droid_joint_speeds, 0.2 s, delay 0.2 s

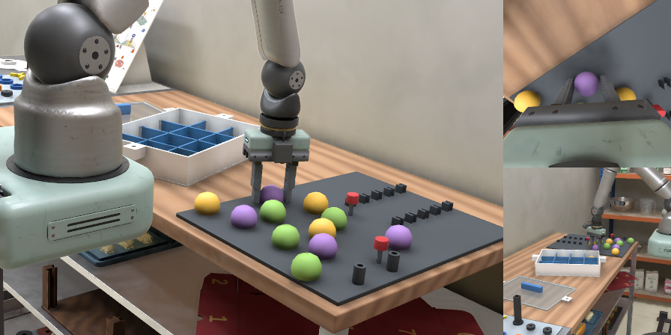R joints -6 41 -4 121 8 18 -68, 466 23 25, 0 0 -100, 90 -44 0, 49. Torso joints 589. Base. Camera -456 -892 499, 65 69 -31, 74 -66 8

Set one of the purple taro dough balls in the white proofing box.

[0.00, 0.00, 0.00, 0.00, 0.00, 0.00, 0.00, 0.61, 0.000, 0.000, 0.000, 0.00]
